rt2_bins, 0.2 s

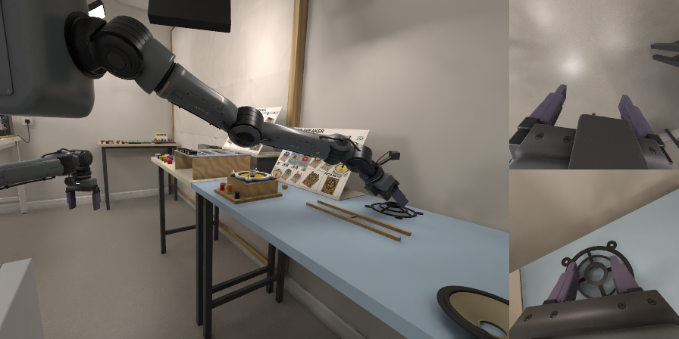R 242 -1016 840, 20 -74 -64, -97 -25 -1, 55. L 428 180 693, 0 0 -100, 0 -100 0, 94. Camera -510 -545 1055, 98 0 -18, 1 -100 4

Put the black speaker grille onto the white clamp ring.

0 127 128 124 128 128 128 106 128 128 128 128 128 128 0
